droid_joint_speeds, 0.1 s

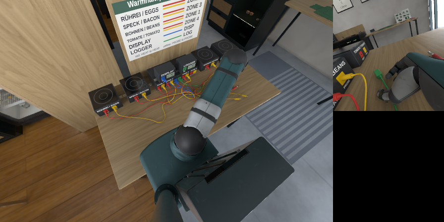R joints 63 66 98 -50 71, 395 -586 812, 80 -33 -50, -38 -93 0, 19, tips 16 23 124, 15 70 125, 6 44 74. Torso joints 646. Base. Head -31 62. Camera -5 140 1579, 40 -24 -88, -51 -86 0

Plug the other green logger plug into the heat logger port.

[0.02, 0.07, -0.23, 0.16, -0.01, 0.80, 0.000, 0.000, 0.000, 0.000, 0.000, 0.000, 0.000, 0.000, 0.000, 0.000, 0.000, 0.000, 0.00, 0.00, 0.00]
